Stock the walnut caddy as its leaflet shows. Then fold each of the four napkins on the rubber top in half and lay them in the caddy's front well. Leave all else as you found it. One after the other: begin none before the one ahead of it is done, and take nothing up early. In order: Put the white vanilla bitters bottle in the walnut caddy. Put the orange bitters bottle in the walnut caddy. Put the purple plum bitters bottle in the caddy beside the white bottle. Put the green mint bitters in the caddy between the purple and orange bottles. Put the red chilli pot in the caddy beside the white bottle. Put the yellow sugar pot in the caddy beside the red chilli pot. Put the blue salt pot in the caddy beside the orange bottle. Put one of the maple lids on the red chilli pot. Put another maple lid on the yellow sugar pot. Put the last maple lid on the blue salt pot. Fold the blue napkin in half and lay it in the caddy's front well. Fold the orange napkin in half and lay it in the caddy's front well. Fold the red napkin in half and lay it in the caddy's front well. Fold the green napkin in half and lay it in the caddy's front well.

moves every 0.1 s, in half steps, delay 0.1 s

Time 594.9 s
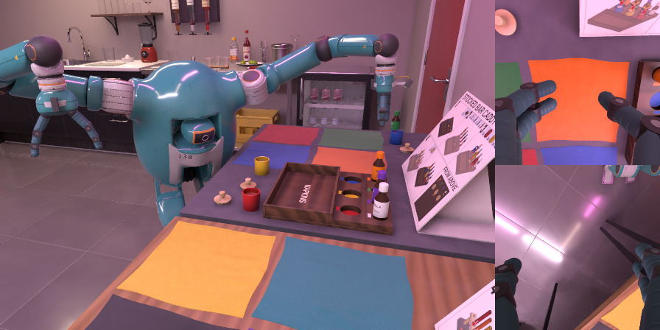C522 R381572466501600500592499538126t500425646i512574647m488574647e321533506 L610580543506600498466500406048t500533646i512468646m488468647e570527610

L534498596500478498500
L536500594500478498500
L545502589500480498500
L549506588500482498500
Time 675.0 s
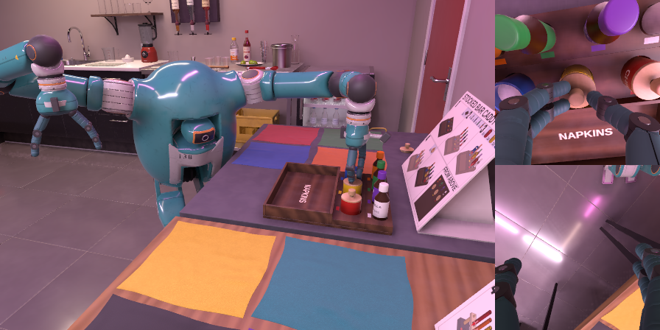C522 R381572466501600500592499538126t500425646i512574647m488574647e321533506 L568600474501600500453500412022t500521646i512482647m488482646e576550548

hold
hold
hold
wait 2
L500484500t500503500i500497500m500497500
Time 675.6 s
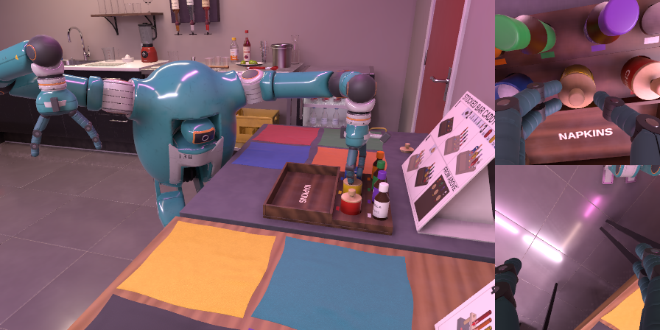C522 R381572466501600500592499538126t500425646i512574647m488574647e321533506 L568600474501600500453500412036t500527646i512474647m488474646e576550548

L502466502
L504456517500498500500
L510456537500496500500
L519472564500494500500
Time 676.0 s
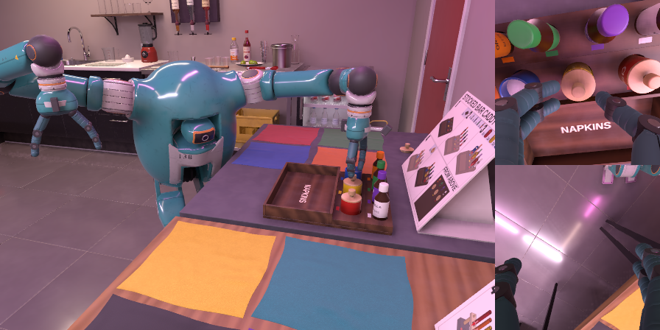C522 R381572466501600500593499538126t500425646i512574647m488574647e321533506 L568594476501600500454500411041t500530646i512472647m488472646e576548549

L525490585502492500500
L528500596502490500500
L528500598500490502500
L528500596500490502500
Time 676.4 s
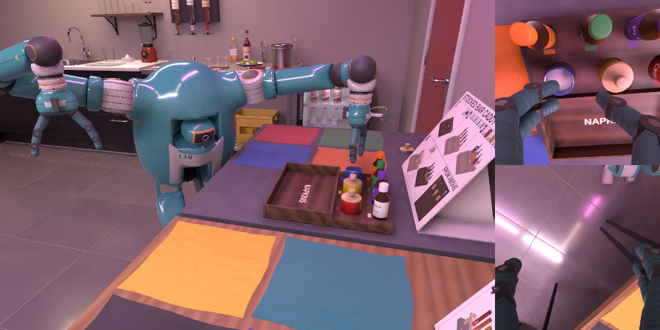C522 R381572466501600500592499538126t500425646i512574647m488574647e321533506 L573590492501600501459501409042t500530646i512471647m488471646e580544566

L528500596500490500500
L528500594500490500500
L532500592502490500500
L545502585502492502500
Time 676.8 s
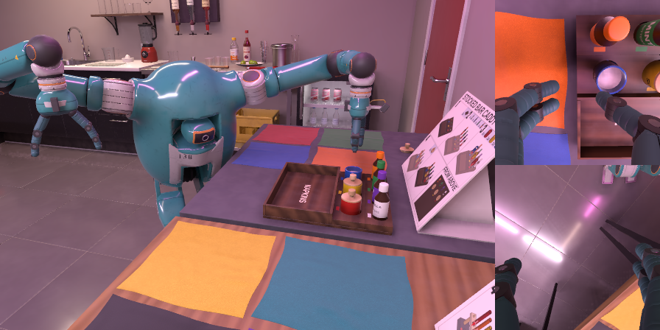C522 R381572466501600500592499538126t500425646i512574647m488574647e321533506 L580590513501600500466500406042t500530646i512471647m488471646e580537588

L558504575500492502500
L569506566500492500500
L576508563502492500500
L580510561502492500500
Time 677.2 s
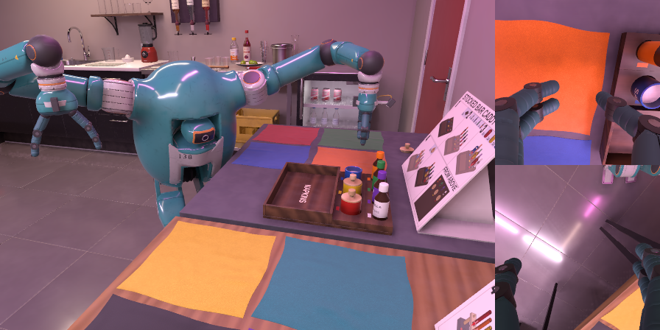C522 R381572466501600500593499538126t500425646i512574647m488574647e321533506 L592591529500600500472500404042t500530646i512471647m488471646e574530602

L580508559500492498500e492496521
L580508559500494498500
L580508559500494500500
L580510561500492500500
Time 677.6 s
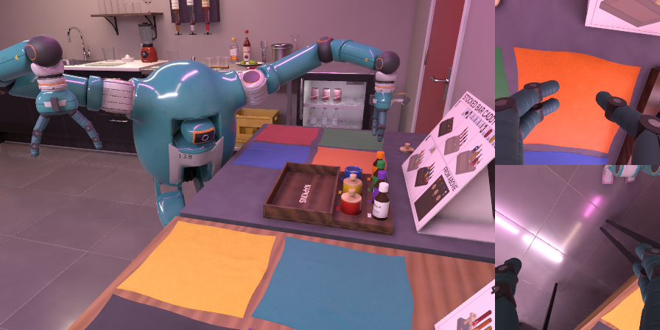C522 R381572466501600500593499538126t500425646i512574647m488574647e321532506 L609593542500600500478500403042t500530646i512471647m488471646e572528607

L578508559500492498500
L578508561500492498500
L578508559500492500500
L580508561500492500500
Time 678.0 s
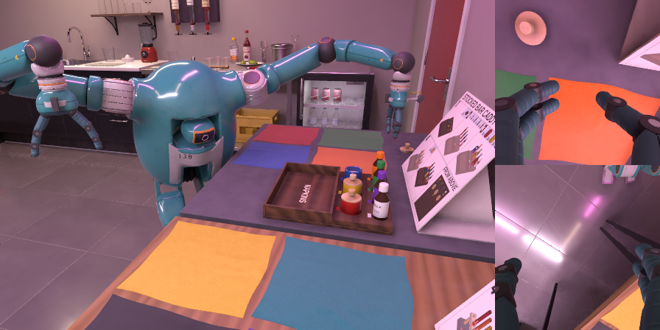C522 R381572466501600500592499538126t500425646i512574647m488574647e321532506 L627595555500600500483500401042t500530646i512471647m488471646e573529606

L578510557500494498500
L565520549502494498500
L550530538
L528536521500498498500
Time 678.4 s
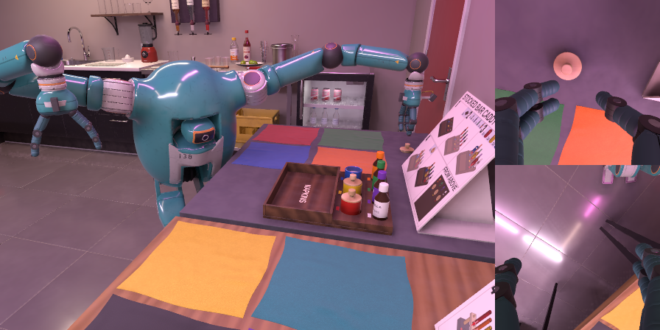C522 R381572466501600500592499538126t500425646i512574647m488574647e321532506 L643598567499600500488500401042t500530646i512471647m488471646e577534600

L511536507500498498500
L502522500
hold
hold
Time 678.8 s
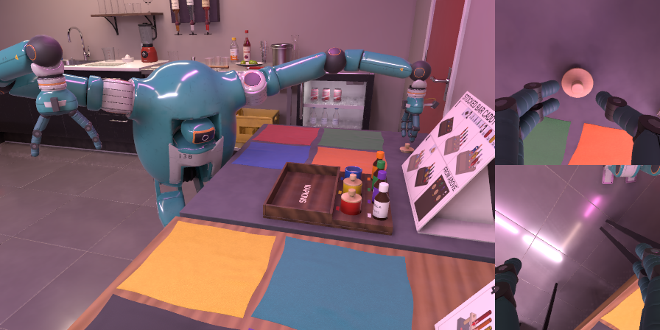C522 R381572466501600500593499538126t500425646i512574647m488574647e321532506 L647604569500600500490500401042t500530646i512471647m488471646e578537597

L500500500
Lt500496500i500504500m500504500
L500504500t500497499i500503499m500502500
L500510500t500497500i500503500m500502500
L498518500t500497500i500502500m500501500
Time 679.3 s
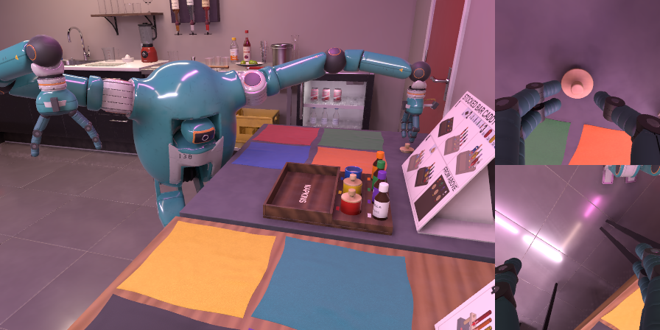C522 R381572466501600500592499538126t500425646i512574647m488574647e321532506 L647605569500600501490501401037t500527645i512474646m488473646e578537597

L498522500t500494499i500504499m500504499
L498524500t500499500i500501500m500501500
L500524500t500501500
L500518500
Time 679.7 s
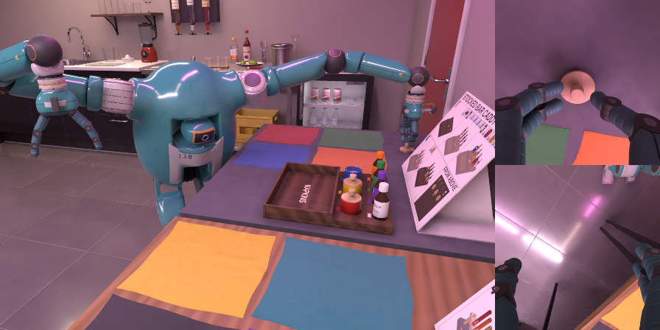C522 R381572466501600500592499538126t500425646i512574647m488574647e321532506 L647610569500600501490501401031t500524645i512476646m488475646e578538597

L500512498
L500506498i500499500
L500502500
hold
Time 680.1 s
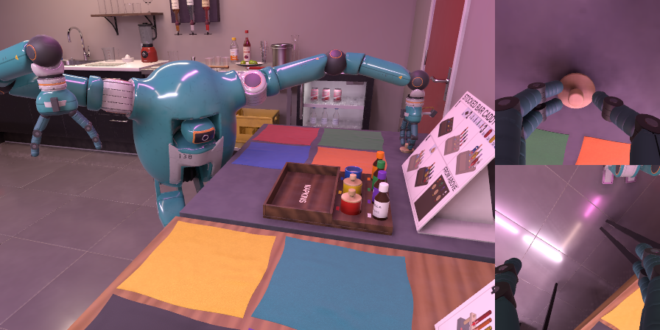C522 R381572466501600500592499538126t500425646i512574647m488574647e321532506 L647612569500600500490500401034t500526645i512475646m488475646e579539597

hold
Lt500496500i500505500m500504500
hold
Lt500496500
Lt500496500i500505500m500504500
Lt500496500i500504500m500504500
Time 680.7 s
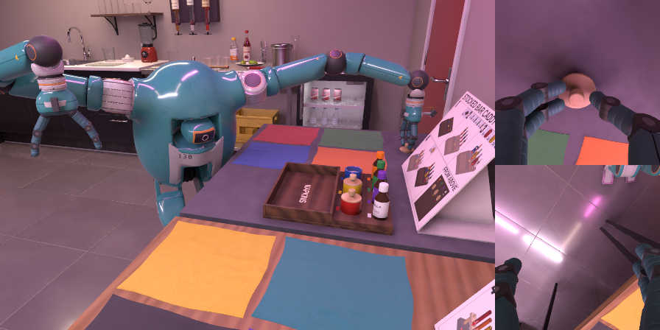C522 R381572466501600500592499538126t500425646i512574647m488574647e321532506 L647612569500600501490500401026t500522645i512479646m488478646e579539597

Lt500496500i500505500m500504500
Lt500496500i500505500m500504500
Lt500496500i500505500m500504500
Lt500496500i500505500m500504500
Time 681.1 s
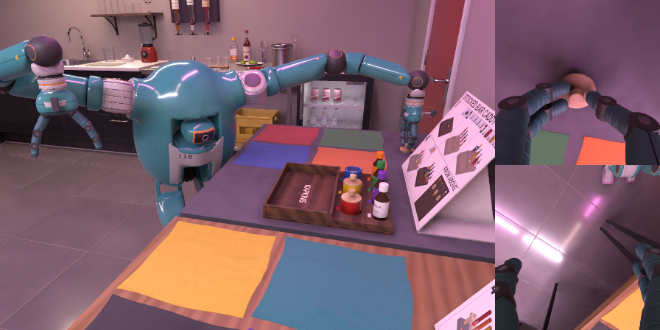C522 R381572466501600500592499538126t500425646i512574647m488574647e321532506 L647612569500600500490500401017t500518645i512484646m488482646e579539597

Lt500496500i500505500m500504500
Lt500496500i500505500m500504500
Lt500500501i500501500m500499500
Lt500497498i500502498m500502499
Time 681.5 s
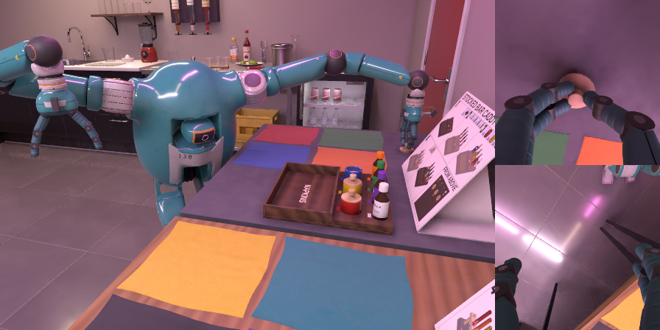C522 R381572466501600500592499538126t500425646i512574647m488574647e321532506 L647612569500600500490500401011t500514645i512488647m488486646e579539597

Lt500493496i500505497m500505498
Lt500490495i500507497m500507497
Li500506498
Lt500493497
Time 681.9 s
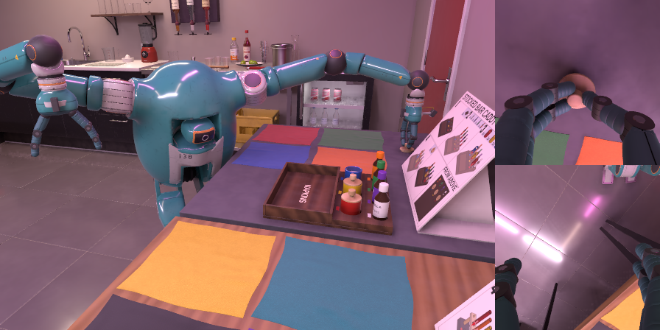C522 R381572466501600500592499538126t500425646i512574647m488574647e321532506 L647612569500600500490500401008t500513644i512490646m488486646e579539597

hold
Lm500507498
hold
hold
L500486500
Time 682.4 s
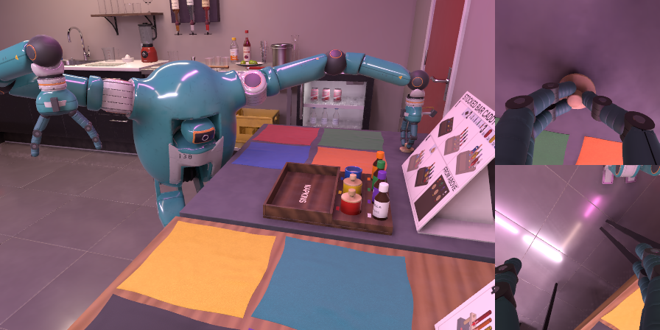C522 R381572466501600500592499538126t500425646i512574647m488574647e321532506 L647612569500600501490500401007t500513644i512490646m488486646e579539597

L500468500
L496448498
L487438494
L468448482500504500500
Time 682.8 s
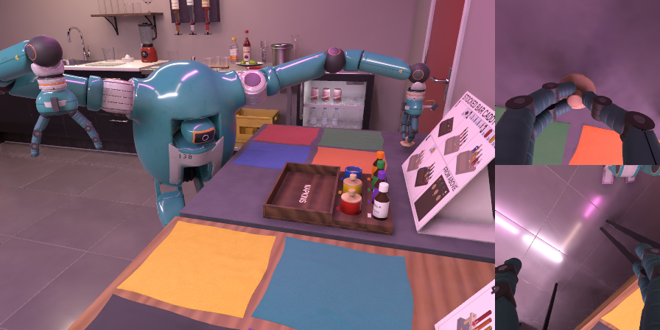C522 R381572466501600500593499538126t500425646i512574647m488574647e321532506 L646604569500600500490500401007t500513644i512490646m488486646e578537598

L447468470500506500500
L434482459500508500500
L426490456500508502500e480478532
L423494453500508502500e481484530
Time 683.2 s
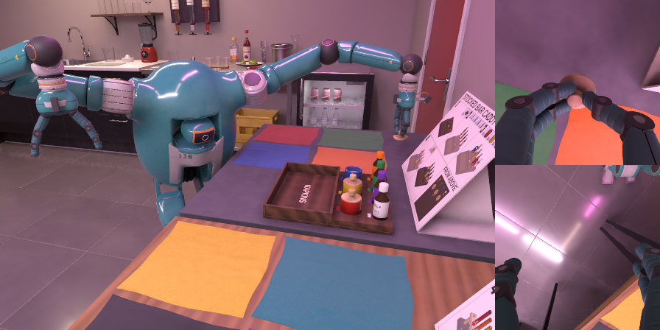C522 R381572466501600500593499538126t500425646i512574647m488574647e321532506 L634598562500600501485501401007t500513644i512490646m488486646e574530604

L423494453500508502500e483486524
L423494453500510500500
L423494453500510502500
L422494455500508502500
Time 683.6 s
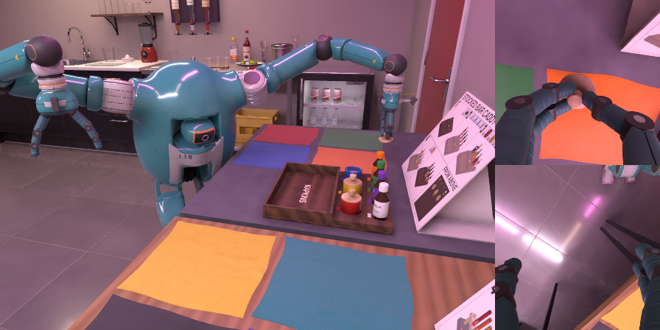C522 R381572466501600500593499538126t500425646i512574647m488574647e321532506 L617596552501600501478501402007t500513644i512490646m488486646e570526610

L423494453500508502500
L423494453500508502500
L423494453500508502500
L423494453500508500500
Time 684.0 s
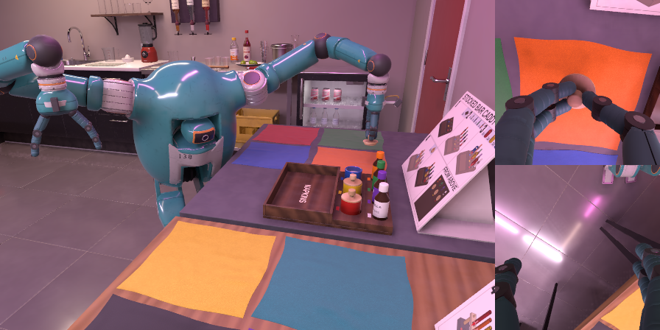C522 R381572466501600500592499538126t500425646i512574647m488574647e321532506 L600595543500600501473501404007t500513644i512490646m488486646e570525610

L421494453500510500500
L423494453500510502500
L427494450500508502500
L436496441498508502500
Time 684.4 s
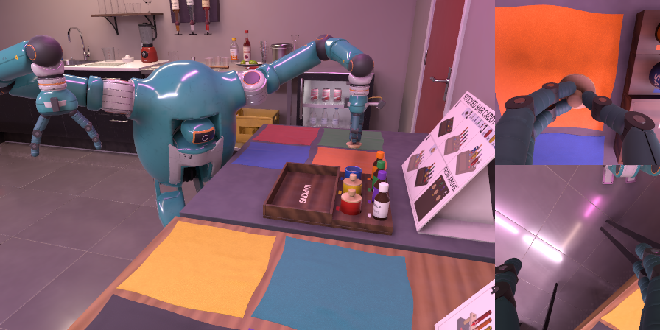C522 R381572466501600500592499538126t500425646i512574647m488574647e321532506 L583593533500600501466501406007t500513644i512490646m488486646e571526607

L447498432500508502500
L454500425500508500500
L461500419500506500500
L465500420500506502500t500493498i500504499m500508497e522538414
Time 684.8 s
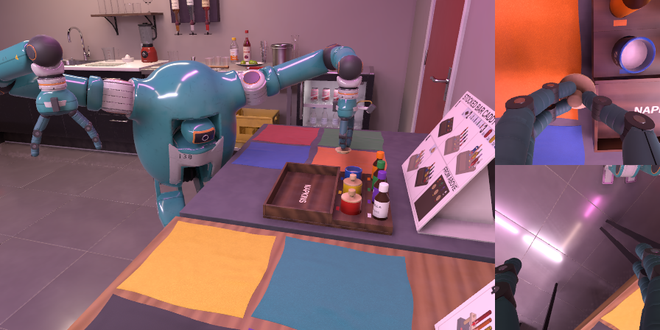C522 R381572466501600500592499538126t500425646i512574647m488574647e321532506 L571593518500600501460501408007t500513644i512490646m488486646e578534595

L466500426500506502500e513528419
L472498443498506500500e507524436
L482502464
L492502483500502500500
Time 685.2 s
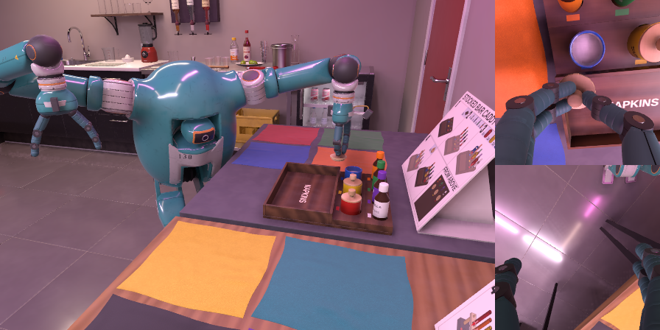C522 R381572466501600500593499538126t500425646i512574647m488574647e321532506 L565593504500600500457500410007t500513645i512490646m488487646e581541578

hold
hold
L500500500
L502500498
L509500495
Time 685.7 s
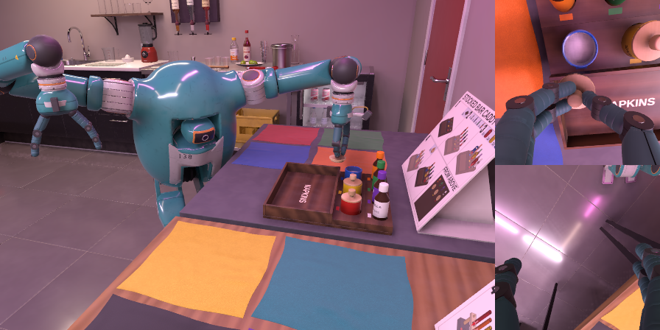C522 R381572466501600500592499538126t500425646i512574647m488574647e321532506 L564593503500600501456500410007t500513645i512490646m488487646e581542575

L517502492
L528502485
L538502480
L543504479
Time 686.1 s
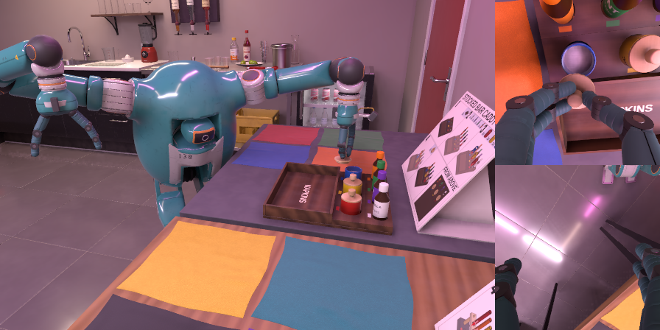C522 R381572466501600500592499538126t500425646i512574647m488574647e321532506 L568593501500600501456500410007t500513645i512490646m488487646e581543574

L538506480
L523512488
L508516497
L502512500
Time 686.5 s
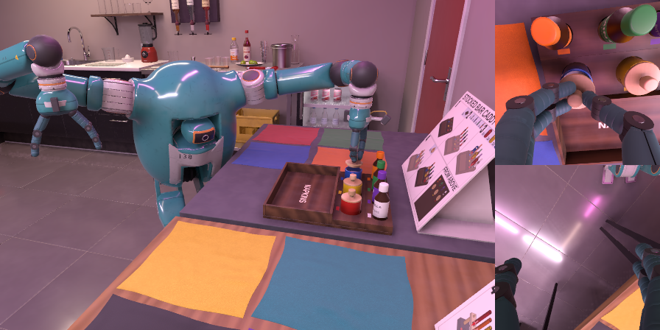C522 R381572466501600500593499538126t500425646i512574647m488574647e321532506 L575595497499600501456501410007t500513645i512490646m488487646e581545571

hold
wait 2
L500504498
L498508498
L498510500502500500500
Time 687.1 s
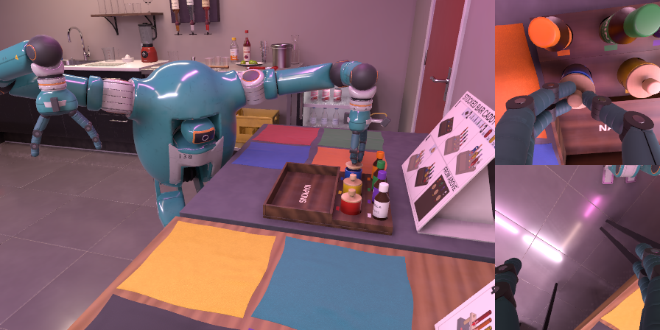C522 R381572466501600500593499538126t500425646i512574647m488574647e321532506 L575596496500600501456500410007t500513645i512490646m488487646e581546571

L500510500
L500510500
L500510500
L500510500
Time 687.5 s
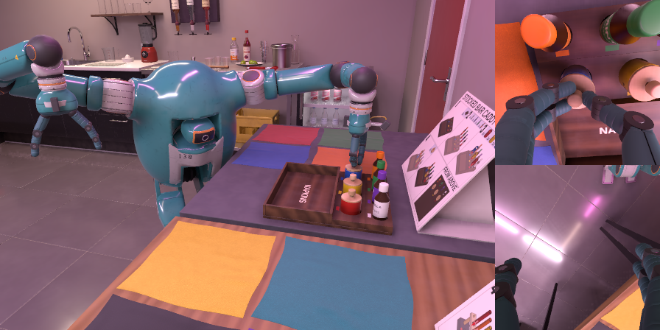C522 R381572466501600500592499538126t500425646i512574647m488574647e321532506 L575599496500600501456501410007t500513645i512490646m488487646e581546570

L500510500
L500510500
L500500500
L500498500
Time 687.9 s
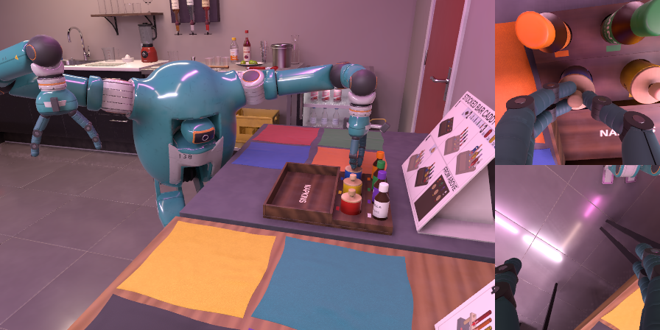C522 R381572466501600500592499538126t500425646i512574647m488574647e321532506 L575600496500600501456501410007t500513645i512491646m488487646e581547570

hold
hold
hold
hold
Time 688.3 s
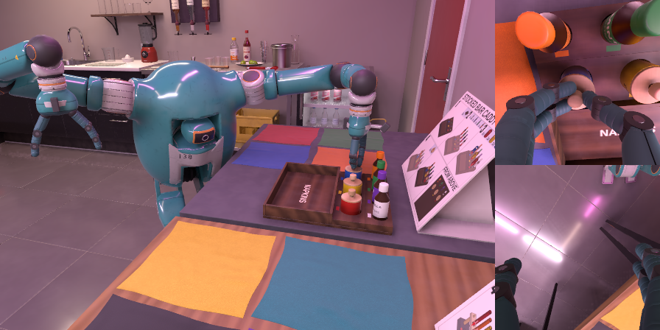C522 R381572466501600500592499538126t500425646i512574647m488574647e321532506 L575600496500600501456501410007t500513645i512491646m488487646e581547570

Lt500496498i500502499m500505498
Lt500499500i500501500m500501500
Lt500501500i500499500m500499500
Lt500502500i500497500m500497500
Lt500504500i500496500m500496500
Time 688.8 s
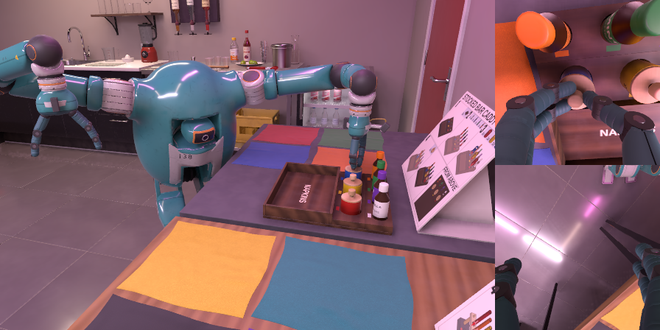C522 R381572466501600500592499538126t500425646i512574647m488574647e321532506 L575600496500600501456501410009t500514645i512490646m488486646e581547570

Lt500506500i500491500m500493500
Lt500511500i500486500m500488500
Lm500492500
hold
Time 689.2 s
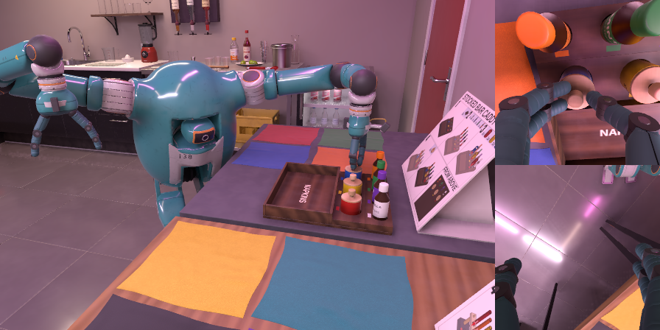C522 R381572466501600500592499538126t500425646i512574647m488574647e321532506 L575600496500600501456501410023t500520645i512482646m488479646e581547570

Lt500503500
hold
hold
R510502503500494500500t500502500i500498500m500498500 L500490500t500503500i500497500m500497500
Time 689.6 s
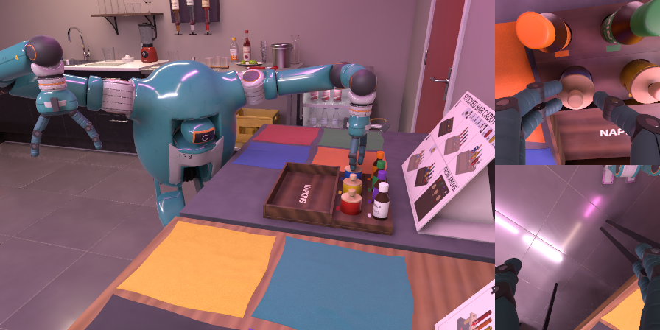C522 R381572466501600500592499538126t500425646i512574647m488574647e321532506 L575600496500600501456501410035t500527645i512474646m488475646e581547570

R523504509500488500500t500511500i500489500m500489500 L500480500t500505500i500495500m500494500
R539506514500482500500t500512500i500488500m500488500 L500466502
R550508520500476500500t500511499i500489499m500489499 L498460502
R558510522500472500500t500508499i500490499m500490499 L490460503500496500500
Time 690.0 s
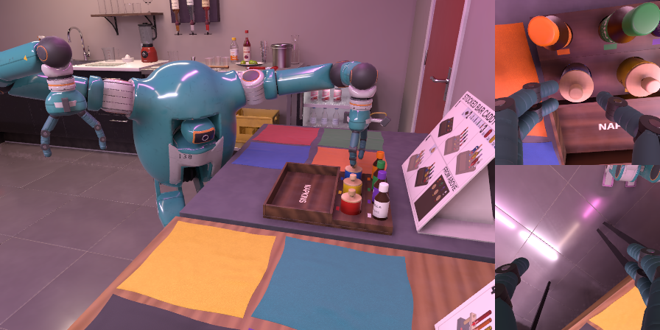C522 R387573468500600500588500547110t500436646i512563647m488563647e322532503 L575594496500600501456501410044t500531645i512470646m488470646e581546570

R562512523500470500500t500506500i500489500m500489500 L481468506500492500500
R562512523500470500500t500506500i500488500m500488500 L471480511500488500500
R562512523500470500500t500506500i500487500m500487500 L460492512500484500500
R562510523500470498500t500507500i500488500m500488500 L456498513500482500500
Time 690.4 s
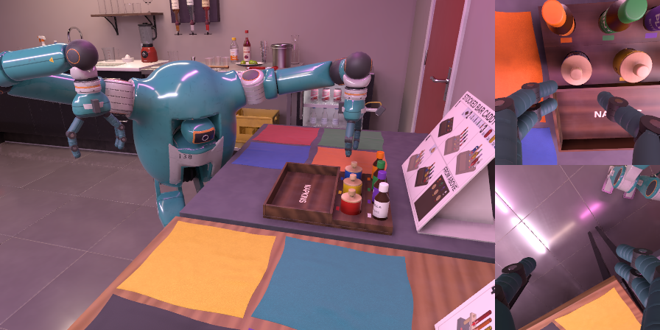C522 R401575473500600500575500566089t500444646i512550647m488550647e328530493 L570589498500600501463501407046t500532645i512469646m488469646e581544571

R564510523500468498500t500508500i500488500m500488500 L454500515500480500500
R562510523500468500500t500508500i500488500m500488500 L454500517500480500500
R562512523500470500500t500509500i500490500m500490500e553486454 L454500515500482500500
R562512523502470500500t500509500i500495500m500495500 L454498513500482502500
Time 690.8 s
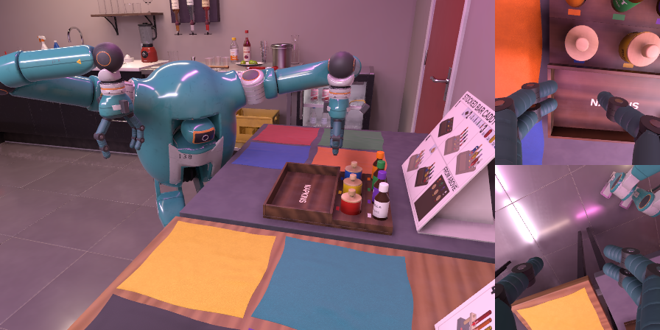C522 R414577478500600500558500582066t500452646i512536647m488536647e339528482 L560588502500600501477501403046t500532645i512469646m488469646e581543572

R562510523500470498500t500509500i500496500m500496500 L454498515500482502500
R562510523500470498500t500511500i500498500m500498500 L454500515500482500500
R562510525500470500500t500507499i500493499m500493499 L454500515500480500500
R564510523500470500500t500502500i500499500m500499500 L454500515500480500500
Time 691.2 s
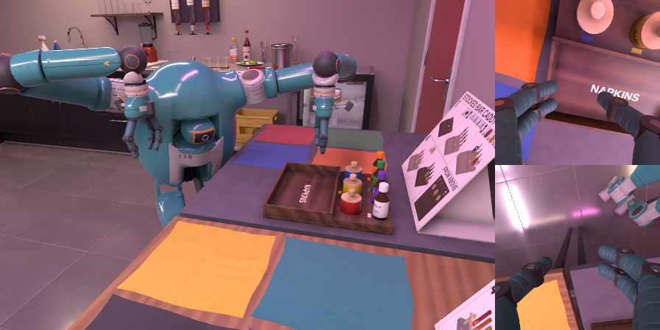C522 R426580482500600500541500591053t500462646i512532647m488532647e352526472 L552588505500600501488501401046t500532645i512469646m488469646e581542572

R564510523500470498500t500505499i500496499m500496499 L456500515500482500500
R564510523500470498500t500502500i500502500m500502500e575496474 L454500515500482502500
R562512523500470500500e577496478 L454500515500482502500
R562510523500470500500e578498482 L454500515500482500500
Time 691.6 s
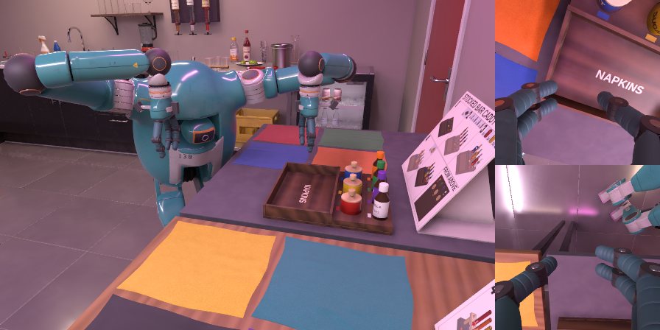C522 R442582488500600500516500599044t500468645i512529646m488529646e369526464 L540588509500600500505500400046t500532645i512469646m488469646e581542571

R562512525500468500500 L454500515500482500500
R562510523500468498500 L454498515500480500500
R562512523500470498500 L454500515500480502500
R562510523500470500500 L454498515500482502500e496490483
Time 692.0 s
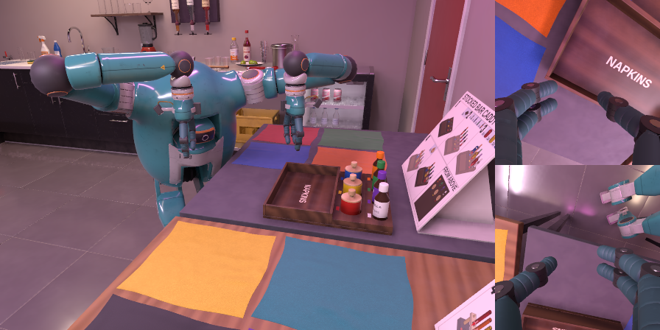C522 R455585493500600500493500600045t500468645i512530646m488530646e386526460 L531588512501600500519500402046t500532645i512469646m488469646e580542568

R562510525500470500500 L454498515500482500500e496494477
R560510523500472500500 L456500513500482500500e495498473
R554510520500474498500 L460500512500484500500
R542508517500478498500 L469500511500488500500
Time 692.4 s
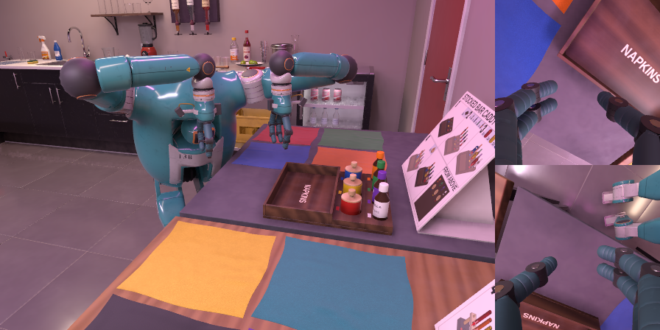C522 R469587497499600500472500596045t500468645i512530646m488530646e403528460 L521588516501600500532500405046t500532645i512469646m488469646e579541562

R529504511500486500500 L477500508500490502500
R515502506500494500500e514496504 L489500505
hold
hold
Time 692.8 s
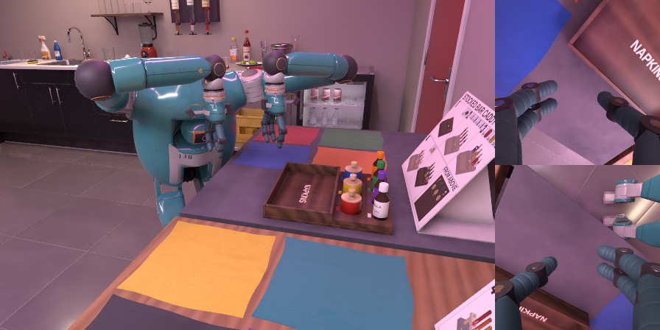C522 R474588500500600500463500593045t500468645i512530646m488530646e410529461 L517588517500600500537500407046t500532645i512469646m488469646e578540559

hold
hold
B500499505
B500498515
L498500500 B500497526
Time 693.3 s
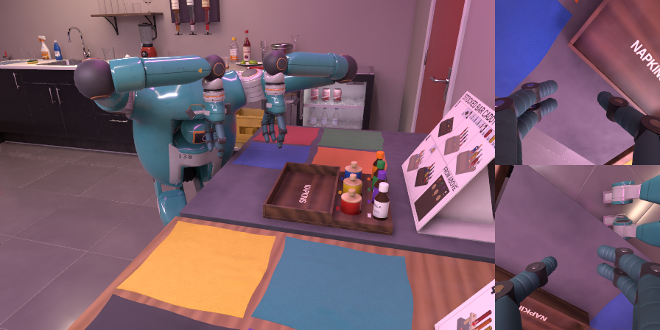C522 R474588500500600500463500593045t500468645i512530646m488530646e410529461 L517588517500600500538500407046t500532645i512469646m488469646e578540560

B499496536
B499495546
L500500500 B500495555
B500494562
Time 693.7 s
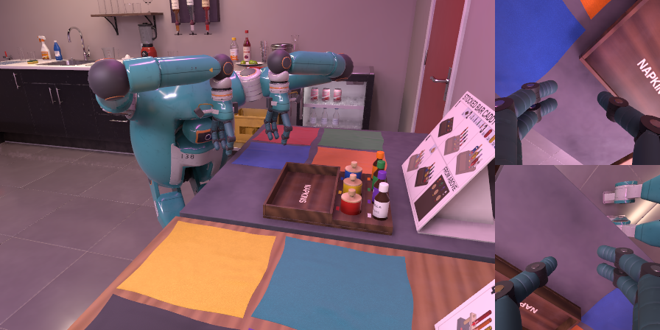C522 R481588503500600500453500588045t500468645i512530646m488530646e421529458 L521588525500600500547500412046t500532645i512469646m488469646e578540574

B499493568
B499492573
B499491577
B499491580
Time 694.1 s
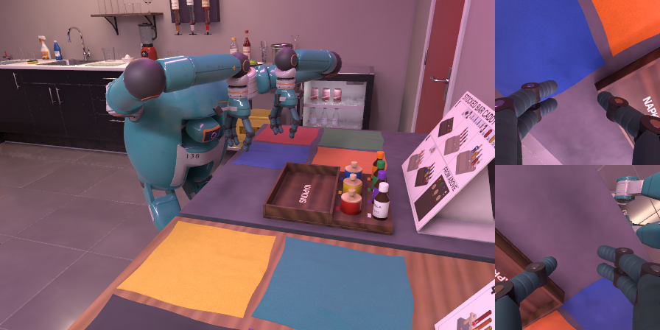C522 R492588512500600500436500577045t500468645i512530646m488530646e443529456 L528588542500600500564500423046t500532645i512469646m488469646e573540601

B500491579
B500492578
B500492576
B499492573
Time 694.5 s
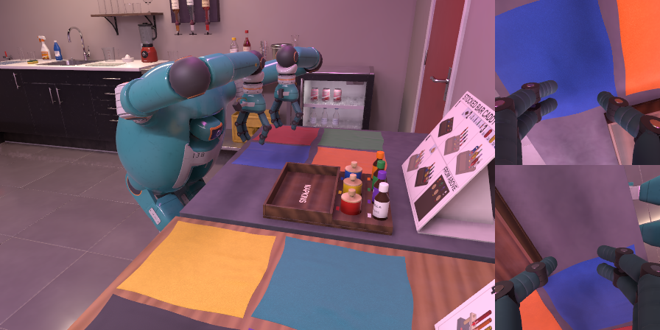C522 R503588525500600500420500560045t500468645i512530646m488530646e468529459 L530588563500600500580500440046t500532645i512469646m488469646e560540631

B499493568
B499494560
B500494553
B500495544
